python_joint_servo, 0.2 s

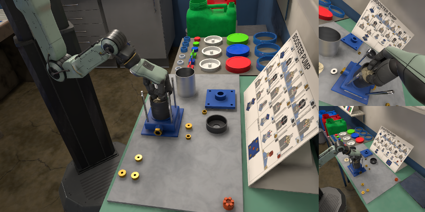R joints -34 -4 125 7 -85 -10, 419 282 951, 0 0 -100, 70 71 0, 16, tips 19 38 149, 31 73 150, 9 73 150, -13 50 74. Torso joints 730. Base. Camera 1186 -53 1548, -73 31 -61, 48 87 -13
arm.servo_j([-0.592, -0.068, 2.183, 0.125, -1.480, -0.171])
arm.gripper.move(0.016)
arm.move_thumb(0.019, 0.038, 0.149)
arm.move_index(0.031, 0.073, 0.150)
arm.move_middle(0.009, 0.073, 0.150)
arm.move_ring(-0.013, 0.050, 0.074)
torso.move(0.730)
base.move(0.000, 0.000, 0.000)

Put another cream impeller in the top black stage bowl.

arm.gripper.move(0.020)
arm.move_thumb(0.019, 0.036, 0.149)
arm.move_index(0.031, 0.076, 0.150)
arm.move_middle(0.009, 0.076, 0.150)
arm.move_ring(-0.013, 0.050, 0.073)
